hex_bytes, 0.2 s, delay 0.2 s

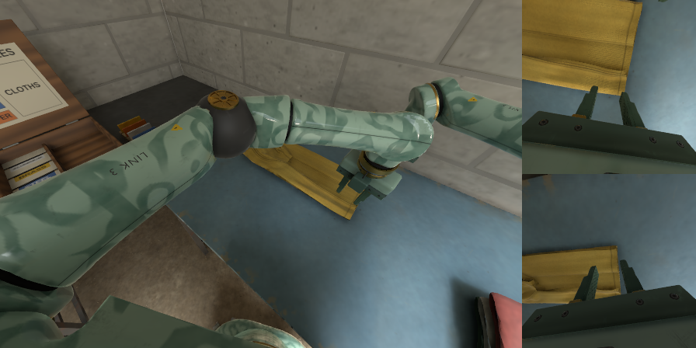R 339 395 370, -7 100 4, 83 8 -55, 40. L 233 398 275, 0 99 11, 70 8 -71, 40. Base. Camera 1298, 0 76 65, 100 0 0

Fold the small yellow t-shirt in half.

80080487A800801850A2E8038518767FD7FD7AEA33800800800
